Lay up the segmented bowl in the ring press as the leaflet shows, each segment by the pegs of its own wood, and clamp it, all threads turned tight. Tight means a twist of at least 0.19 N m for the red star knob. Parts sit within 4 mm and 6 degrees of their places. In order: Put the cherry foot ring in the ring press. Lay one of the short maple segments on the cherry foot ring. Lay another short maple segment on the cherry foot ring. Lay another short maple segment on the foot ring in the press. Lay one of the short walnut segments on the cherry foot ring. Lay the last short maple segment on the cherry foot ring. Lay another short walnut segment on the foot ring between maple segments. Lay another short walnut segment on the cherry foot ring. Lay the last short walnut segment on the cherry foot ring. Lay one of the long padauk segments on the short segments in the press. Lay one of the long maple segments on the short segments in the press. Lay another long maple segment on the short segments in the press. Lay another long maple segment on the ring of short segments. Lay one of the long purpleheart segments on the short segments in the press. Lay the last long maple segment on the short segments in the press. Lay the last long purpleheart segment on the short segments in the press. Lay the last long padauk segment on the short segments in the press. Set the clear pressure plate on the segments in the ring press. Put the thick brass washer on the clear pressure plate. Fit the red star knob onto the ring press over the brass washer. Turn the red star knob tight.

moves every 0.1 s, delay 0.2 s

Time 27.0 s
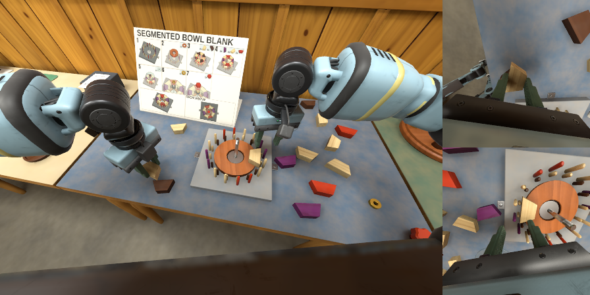C553 R536594325500600501402500481047e605544293 L453599305500600500543500590033e381538271 E496553

R535504523500459500500 L557487502500492499500
R535505523501458500500e513498491 L558490502500492500500
R535505523501458500500e511497492 L557493502500492500500
R535505523501459499500 L555497501500493499500
R535505523501459499500 L552500502501493499500
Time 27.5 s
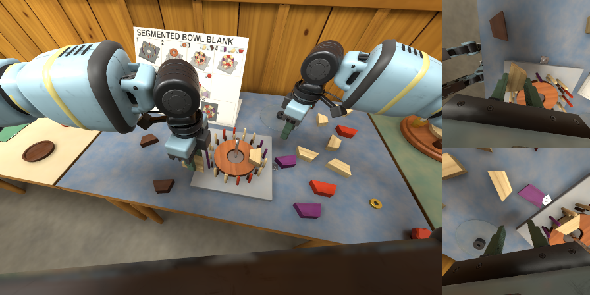C553 R555596338500600500445500417047e613544288 L485592306499600500529500596033e408533288 E496553

R535506523500458500500 L542503502501494500500
R536506523500458500500 L529504501500496500500e527499503
R536506523501458499500 L516504500500498499500
R534506523501459499500
R534507522500459499500 L500501500
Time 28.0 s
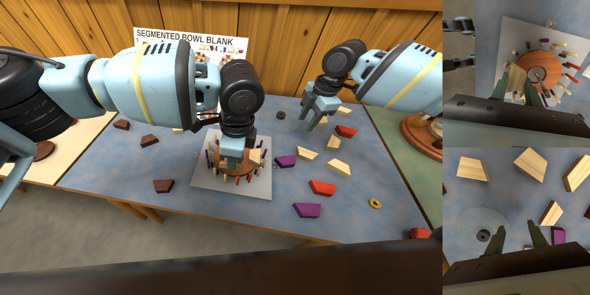C553 R575600351500600500520500402047e616546286 L507593307500600500518500598033e431534294 E496553

R534506522501460500500
R533506522501461500500
R532506521501461499500e490498508
R529505519500465499500
R522502515500474499500
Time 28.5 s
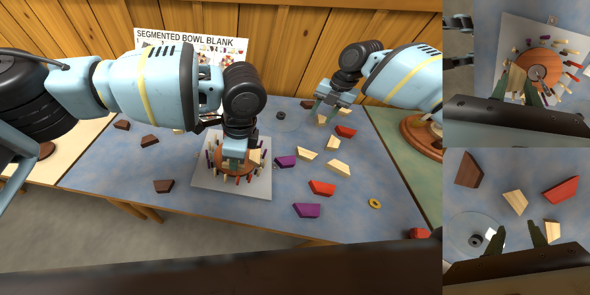C553 R594603363500600500581500442047e613547288 L508593307500600501518499598033e432534294 E496553

R513501509501483500500
R506501504501492500500
hold
hold
hold
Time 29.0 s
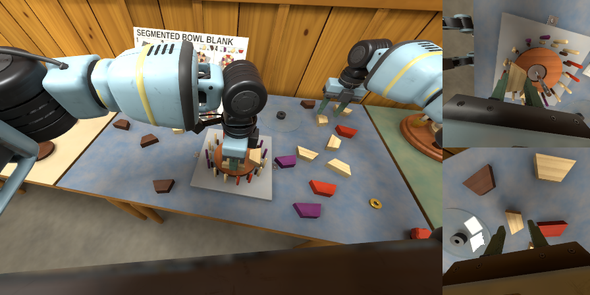C553 R602604368500600500596500473047e608546291 L508593307500600501518499598033e432534294 E496553

hold
R500509499 L501510501
R500518499 L501519502501500501500
R500519499499500500500 L501523501
R499513500 L500520500
R499507500 L500514499
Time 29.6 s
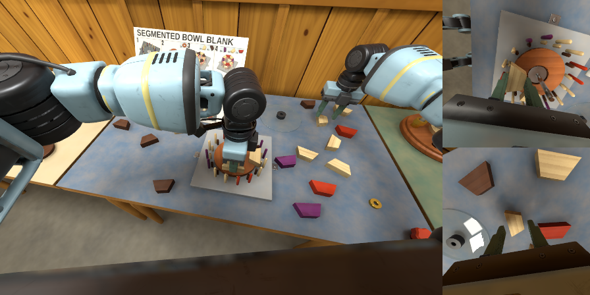C553 R602608368500600501596500473047e608548291 L508597308500600501518499598033e433536294 E496553

R500504500 L500508499
hold
hold
R500500500500500500460 L500500500500500500510
R500500500500500500460
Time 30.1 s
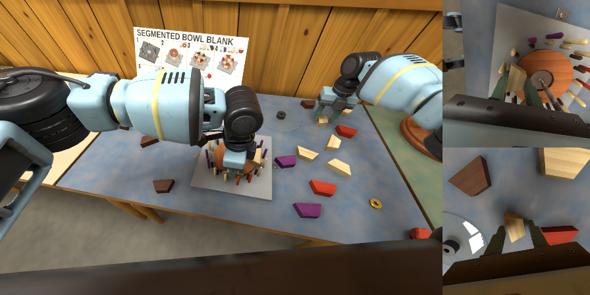C553 R602612368500600500596500473047e607550292 L508604307499600501518499598033e433540294 E496553

R501500500500500500460
R500500500500500500466
hold
R500500500
hold
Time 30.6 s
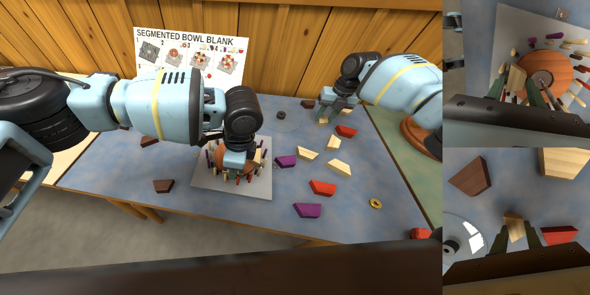C553 R602612368500600500596500473033e607550292 L508604307499600501518499598043e433540294 E496553

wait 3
R499491499 L500490500
R496482498500502500500 L499480500e498485499
R485479494500508500500 L495479499500499500500
R470481489500514500500 L488483498500498500504
R456484484500520500500e509492495 L474490496500496500500
